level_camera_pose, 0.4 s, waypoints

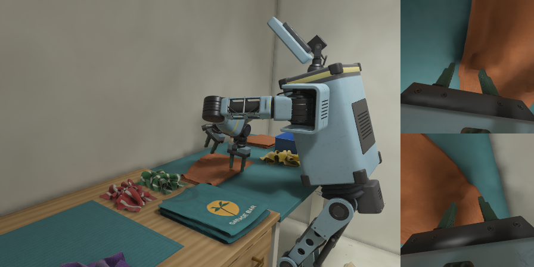R 60 495 1676, -31 91 26, -55 -40 73, 50. L 198 550 1519, -7 100 5, -79 -9 61, 55. Base. Camera 1381, 0 24 97, 100 -2 0
R515624669469591526445460573050 L549637630493600505421491561055 B500500500

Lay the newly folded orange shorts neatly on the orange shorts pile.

L549642630492600506422490562055
